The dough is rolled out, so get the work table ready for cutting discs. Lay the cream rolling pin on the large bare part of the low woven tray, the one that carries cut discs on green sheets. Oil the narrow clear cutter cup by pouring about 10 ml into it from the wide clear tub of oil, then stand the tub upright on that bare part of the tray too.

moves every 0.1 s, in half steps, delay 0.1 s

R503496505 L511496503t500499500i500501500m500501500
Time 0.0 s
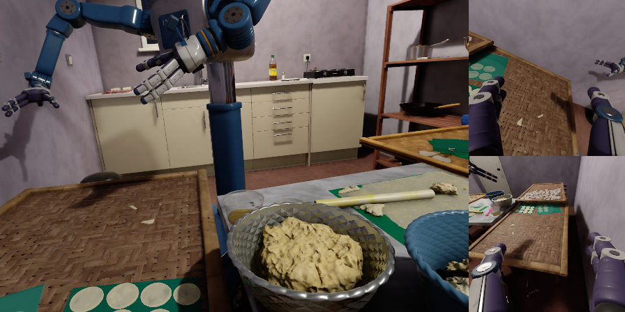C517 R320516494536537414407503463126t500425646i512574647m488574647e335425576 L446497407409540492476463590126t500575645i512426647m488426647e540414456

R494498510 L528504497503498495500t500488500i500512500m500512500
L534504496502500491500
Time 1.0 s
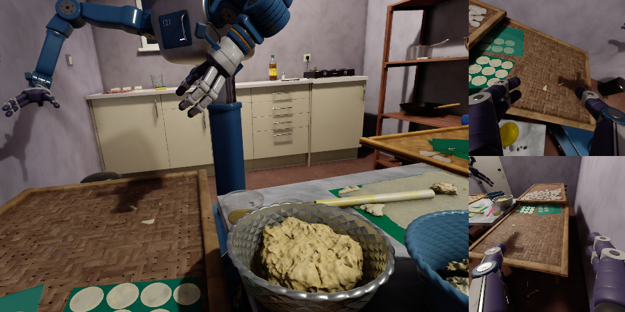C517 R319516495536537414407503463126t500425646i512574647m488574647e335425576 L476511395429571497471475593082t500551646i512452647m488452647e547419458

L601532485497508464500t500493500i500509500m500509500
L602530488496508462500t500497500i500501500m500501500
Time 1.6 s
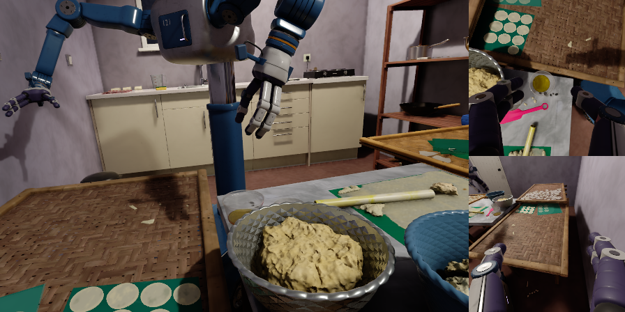C517 R319516495536537414407503463126t500425646i512574647m488574647e335425576 L508524388461592498473490596075t500547646i512455647m488455647e546422457

L603532509497508464500
L602530513497508466500
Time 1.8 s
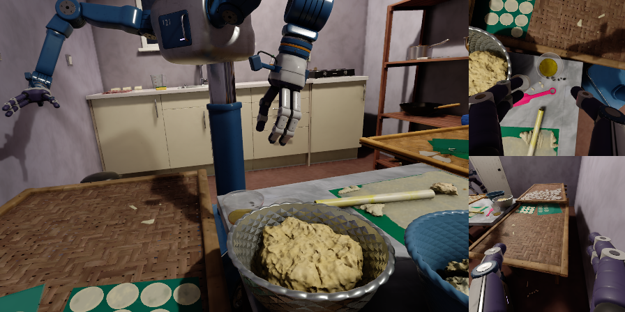C517 R319516495536537414407503463126t500425646i512574647m488574647e335425576 L519529387474596498475495597075t500547646i512455647m488455647e547424457

L602530520497508466500
L601530524497508464500
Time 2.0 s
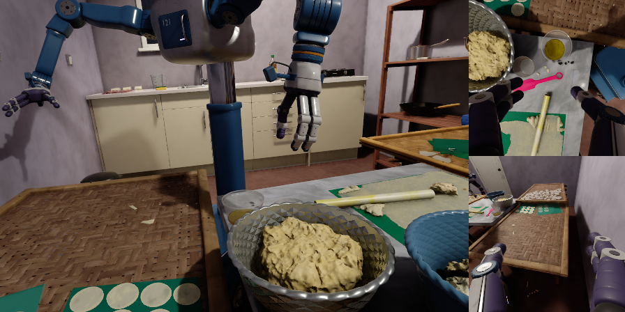C517 R319516495536537414407503463126t500425646i512574647m488574647e335425576 L530533388486599498477499597075t500547646i512455647m488455647e548426457

L600530526497508466500
L603530532497508466500
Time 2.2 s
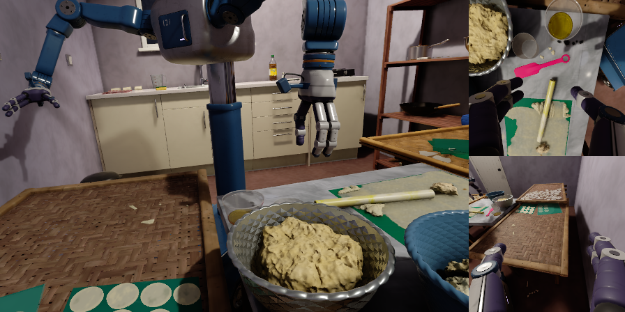C517 R319516495536537414407503463126t500425646i512574647m488574647e335425576 L541538389498600497480503598075t500547646i512455647m488455647e550428458

L598528535497508466500
L592526537498506468500
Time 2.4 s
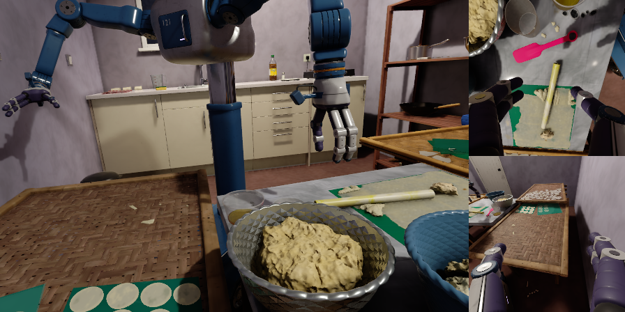C517 R319516495536537414407503463126t500425646i512574647m488574647e335425576 L551542391510599496483506598075t500547646i512455647m488455647e552430459

L584524537496506470500
L575520535497506474500
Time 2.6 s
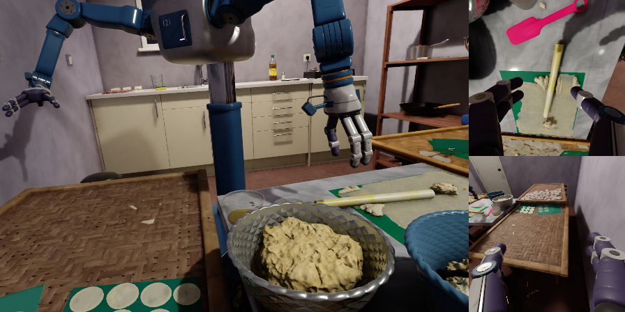C517 R319516495536537414407503463126t500425646i512574647m488574647e335425576 L560546394520598494486509599075t500547646i512455647m488455647e553433460

L566516533498506478500
L557512531499506480500
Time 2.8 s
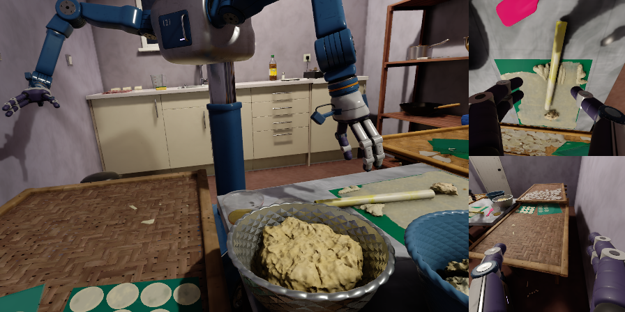C517 R319516495536537414407503463126t500425646i512574647m488574647e335425576 L568549396528596493489510599075t500547646i512455647m488455647e554434460

L548506527498504484500
L541504523498502486500
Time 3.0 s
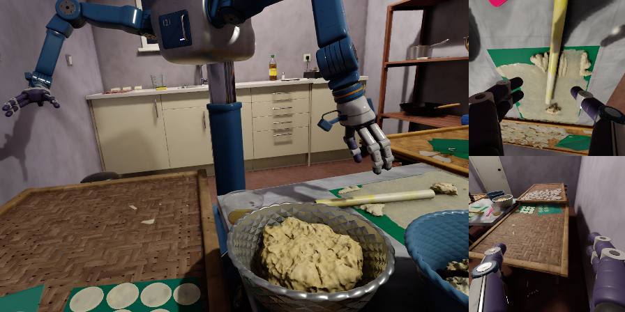C517 R319516495536537414407503463126t500425646i512574647m488574647e335425576 L573551397534594492492512599075t500547646i512455647m488455647e555436461

R500496506 L532502521499502488500
L523498519498502492500
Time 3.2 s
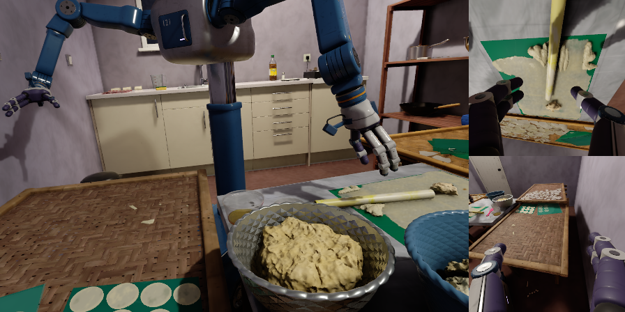C517 R319516495536537414407503463126t500425646i512574647m488574647e335425576 L576552398538592491493512599075t500547646i512455647m488455647e554437460

L514492515499500496500
L509490512
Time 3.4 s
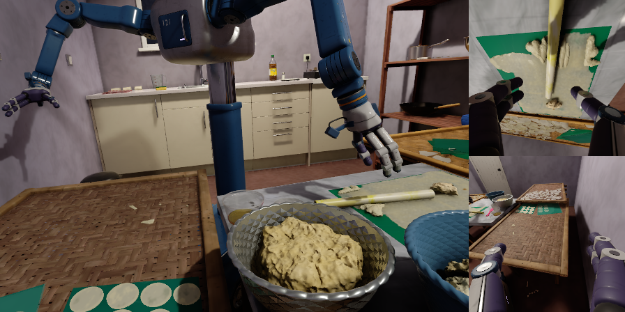C517 R319516495536537414407503463126t500425646i512574647m488574647e335425576 L578553399539591491494513599075t500547646i512455647m488455647e554437460

L505488511500500498500
L503488512
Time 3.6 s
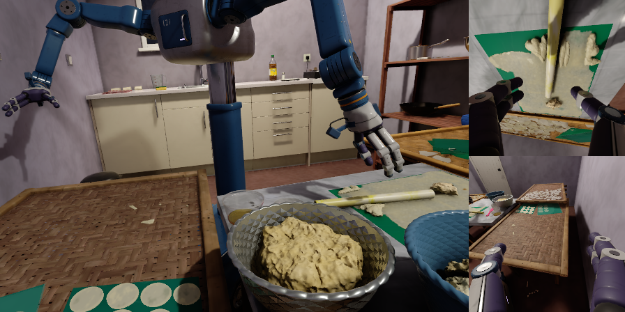C517 R319516495536537414407503463126t500425646i512574647m488574647e335425576 L578553399540591491494513599075t500547646i512455647m488455647e554437460

hold
hold
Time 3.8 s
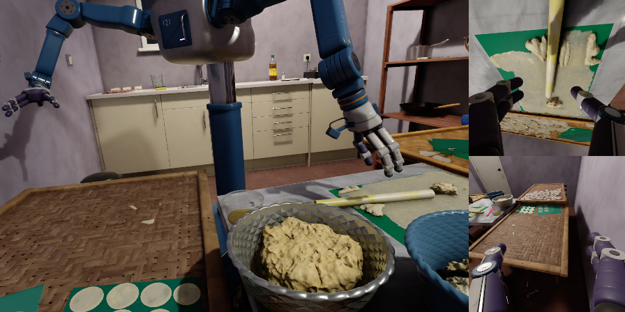C517 R319516495536537414407503463126t500425646i512574647m488574647e335425576 L578553399540591490494513599075t500547646i512455647m488455647e554437460

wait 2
L504486516
hold
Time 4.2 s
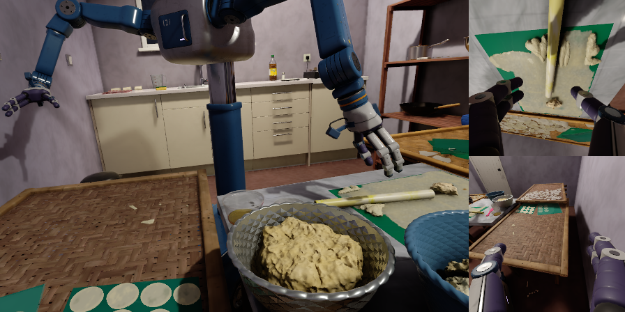C517 R319516495536537414407503463126t500425646i512574647m488574647e335425576 L578553399540591491494513599075t500547646i512455647m488455647e555437460

hold
hold
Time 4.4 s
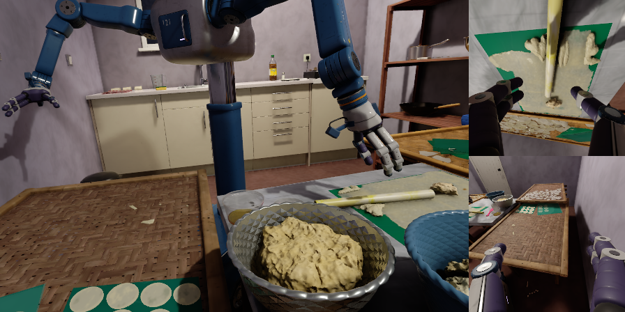C517 R319516495536537414407503463126t500425646i512574647m488574647e335425576 L578553399540591490494513599075t500547646i512455647m488455647e555437461

L509500512t500494500i500507500m500507500
L516512513t500489500i500512500m500512500
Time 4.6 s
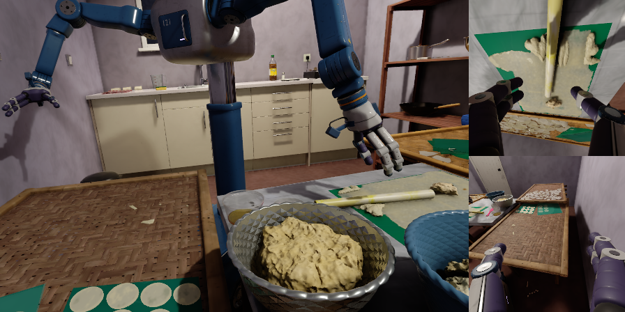C517 R319516495536537414407503463126t500425646i512574647m488574647e335425576 L578553399540591491494513599073t500546646i512456647m488456647e554437460

L520524514500498500500i500512500m500512500
L524532513t500489500i500512500m500512500
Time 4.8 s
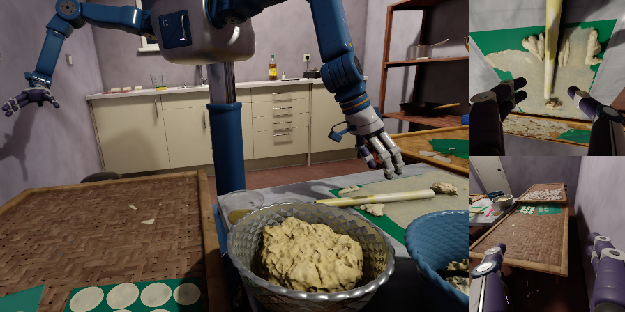C517 R319516495536537414407503463126t500425646i512574647m488574647e335425576 L581557400540591491493513599057t500538646i512464647m488464647e550439457

L523536511t500491500i500506500m500506500
L523534509t500493498i500505499m500505499
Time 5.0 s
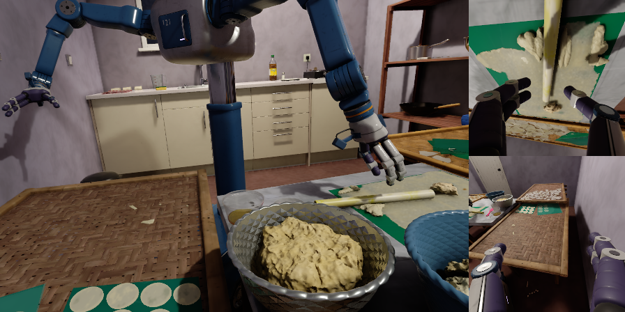C517 R319516495536537414407503463126t500425646i512574647m488574647e335425576 L583562400540591491493513599046t500533646i512469647m488469647e546444454

L520530507t500495500i500505500m500505500
L516526506498498500500t500493498i500505499m500505499
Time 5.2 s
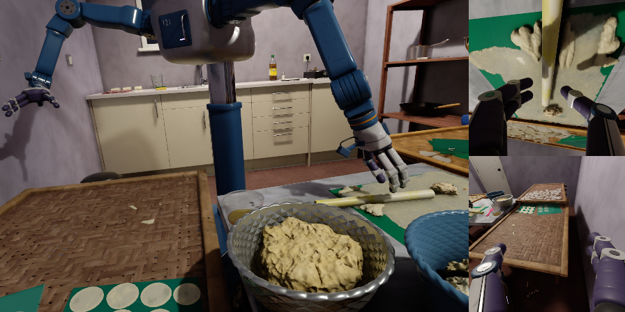C517 R319516495536537414407503463126t500425646i512574647m488574647e335425576 L586566400540591491493513599040t500529645i512472646m488472646e542449453

L512522507t500486497i500510498m500510498
L510516506t500497500i500502500m500502500
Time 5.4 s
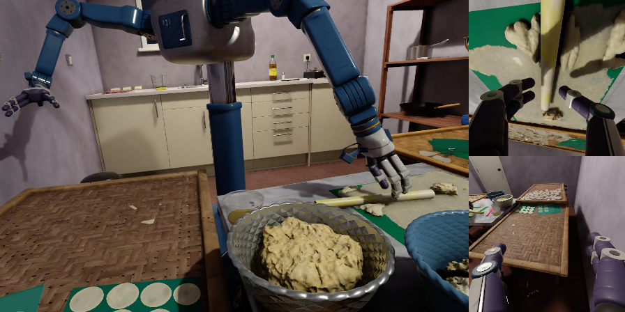C517 R319516495536537414407503463126t500425646i512574647m488574647e335425576 L587570400540591491492513599030t500523644i512476646m488476646e540453452

L508510506t500504502i500499501m500499501
L504504507
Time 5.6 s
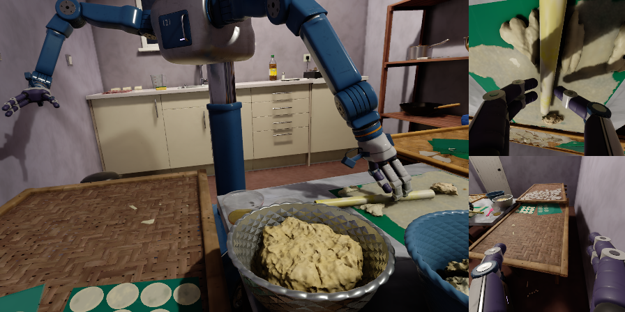C517 R319516495536537414407503463126t500425646i512574647m488574647e335425576 L588572400540591491492513599030t500523645i512477646m488477646e538457452

L501498506
Lt500501500i500499500m500499500
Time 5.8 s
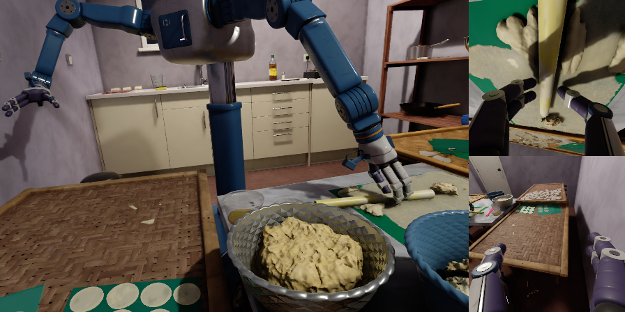C517 R319516495536537414407503463126t500425646i512574647m488574647e335425576 L588572400540591491492513599034t500527646i512475647m488475647e538458452

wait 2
Lt500495500i500505500m500505500
hold
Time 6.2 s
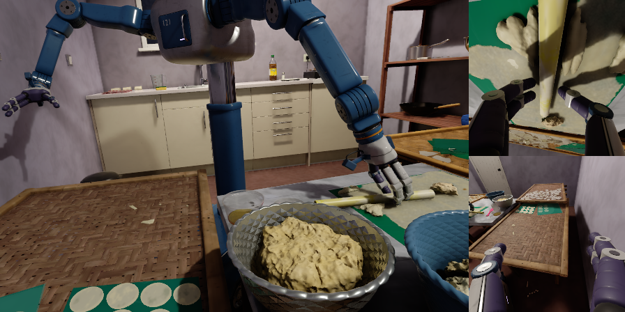C517 R319516495536537414407503463126t500425646i512574647m488574647e335425576 L588572399540591491492513599035t500526646i512475646m488475646e538458452

Lt500495500
Lt500495500i500505500m500505500
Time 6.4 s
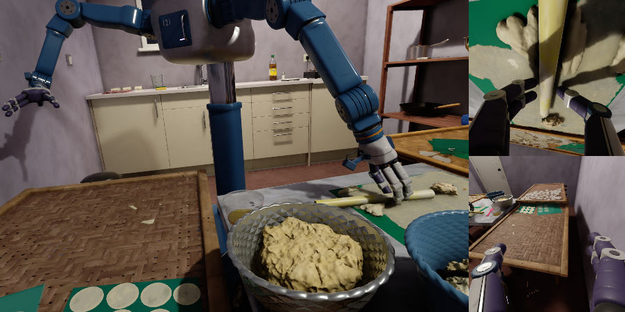C517 R319516495536537414407503463126t500425646i512574647m488574647e335425576 L588572399540591491492513599027t500523646i512479647m488479647e538458452

Lt500495500i500505500m500505500
Lt500495500i500505500m500505500
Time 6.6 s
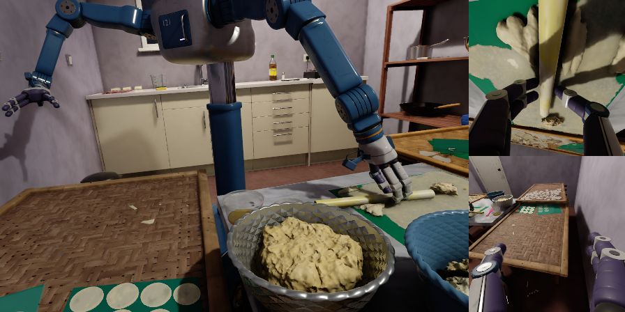C517 R319516495536537414407503463126t500425646i512574647m488574647e335425576 L588572399540591491492513599022t500520646i512481647m488481647e538458452

Lt500495500i500505500m500505500
Lt500500499i500500499m500505500
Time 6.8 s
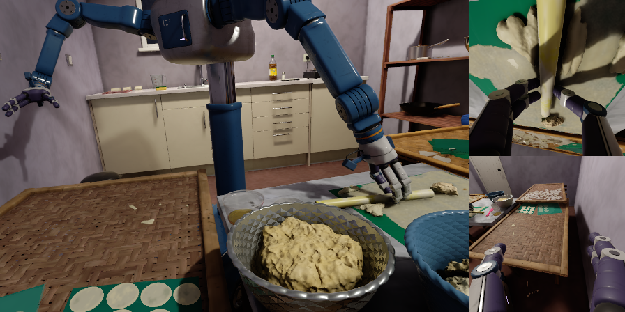C517 R319516495536537414407503463126t500425646i512574647m488574647e335425576 L588572399540591491492513599018t500518646i512482647m488484647e538458452

Lt500498499i500502499m500501500
Lt500490496i500507497m500505497
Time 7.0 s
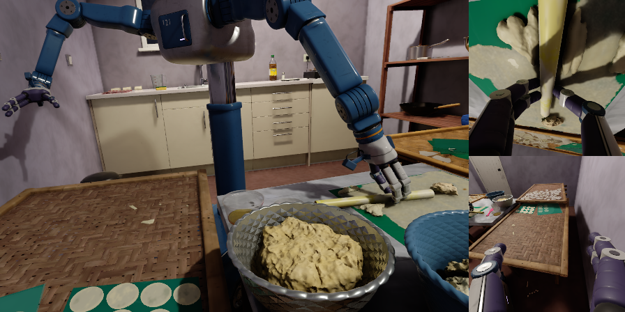C517 R319516495536537414407503463126t500425646i512574647m488574647e335425576 L588572399540591491492513599018t500519646i512482647m488485647e538458452

Lt500483493i500512496m500510496
Lt500479491i500516494m500514494
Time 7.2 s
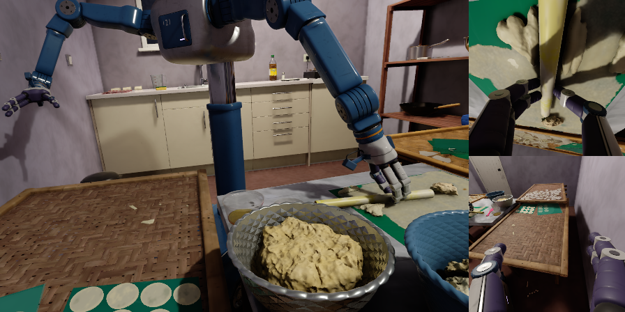C517 R319516495536537414407503463126t500425646i512574647m488574647e335425576 L588572399540591491492513599016t500517645i512483646m488485646e538458452

hold
Lt500482492i500516494
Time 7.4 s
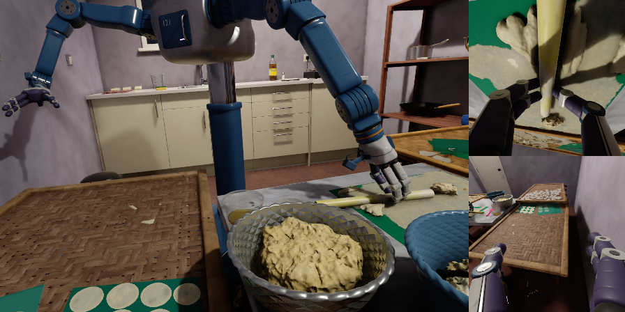C517 R319516495536537414407503463126t500425646i512574647m488574647e335425576 L588572399540591491492513599014t500515645i512483646m488485646e538458452

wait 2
L498482507
L493470506500504500500
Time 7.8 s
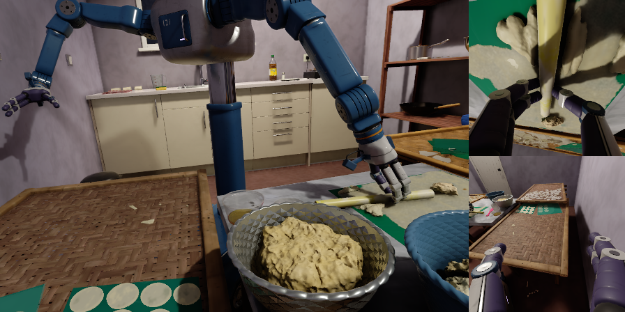C517 R319516495536537414407503463126t500425646i512574647m488574647e335425576 L588572400540591491492513599014t500515645i512483646m488485646e538456452

L487454507500506500500
L480444509501506498500
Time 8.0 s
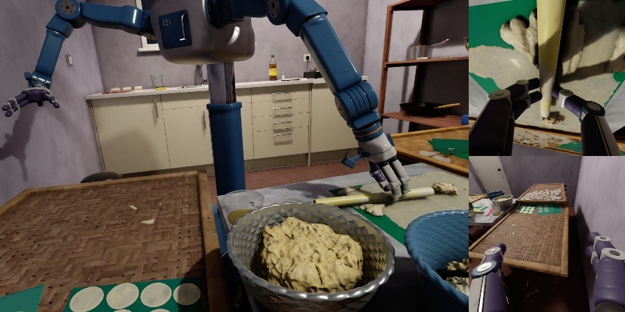C517 R319516495536537414407503463126t500425646i512574647m488574647e335425576 L587569399539591490494513599014t500515645i512483646m488485646e541451453

L463436509501508498500
L449432509500512500500
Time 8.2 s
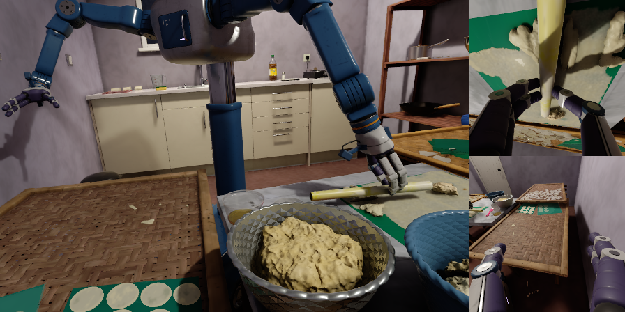C517 R319516495536537414407503463126t500425646i512574647m488574647e335425576 L584564399540591490496513599014t500515645i512483646m488485646e545444454

L432430509500516500500
L420432510500518498500
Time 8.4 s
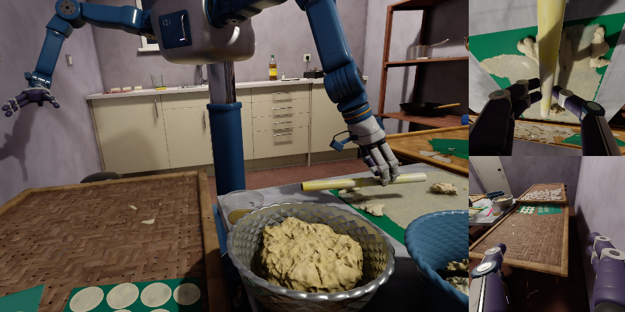C517 R319516495536537414407503463126t500425646i512574647m488574647e335425576 L577558399538591488501513599014t500515645i512483646m488485646e553437459

L414436510500518498500
L412442510502518500500
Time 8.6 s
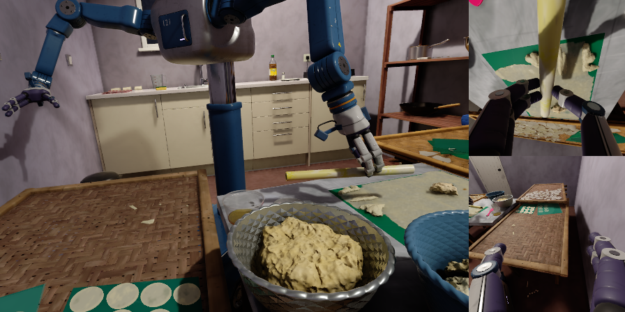C517 R319516495536537414407503463126t500425646i512574647m488574647e335425576 L567552399538591485508513599014t500515645i512483646m488485646e557435463

L408448511502520500500
L406456513500522500500
